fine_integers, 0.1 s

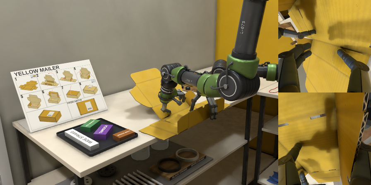R 444 -54 816, 1 14 -99, -100 8 0, 118, tips 0 -71 145, 12 64 148, -12 64 147. L 538 40 860, 24 -70 -67, 33 71 -62, 69, tips 0 43 146, 12 -43 147, -12 -43 147. Base. Camera -307 1022 1306, 72 -64 -28, -67 -74 -5
44351,-5441,81576,-20614,22253,1448,11787,0,-7096,14467,1151,6364,14753,-1151,6437,14740,53786,4019,86014,3147,25722,-10342,6854,0,4292,14605,1151,-4292,14653,-1152,-4251,14674,0,0,0

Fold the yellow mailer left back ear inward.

44016,-5500,80480,-20841,22535,2058,10459,0,-6694,14667,1152,6440,14758,-1151,6586,14742,52360,6198,87684,4358,25781,-10748,5606,0,3324,14449,1152,-3479,14603,-1152,-3441,14625,7,-11,-2
